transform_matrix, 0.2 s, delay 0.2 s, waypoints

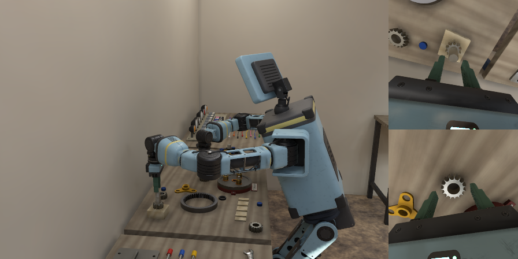R 507 -139 47, 0 0 -100, -60 -80 0, 70. L 601 315 135, -1 0 -100, -21 98 0, 36. Base. Camera -34 1794 831, 29 -92 -26, -96 -29 -1
right matrix: 0.799 -0.602 -0.004 0.507 -0.602 -0.799 -0.003 -0.139 -0.001 0.005 -1.000 0.047; gripper: 0.070
left matrix: -0.978 -0.211 -0.007 0.601 -0.211 0.978 -0.004 0.315 0.008 -0.003 -1.000 0.135; gripper: 0.036
base: 0.000 0.000 0.000

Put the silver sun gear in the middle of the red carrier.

right matrix: 0.799 -0.602 -0.003 0.507 -0.602 -0.799 -0.003 -0.139 -0.001 0.004 -1.000 0.047
left matrix: -0.977 -0.212 -0.003 0.601 -0.212 0.977 -0.002 0.315 0.003 -0.001 -1.000 0.133
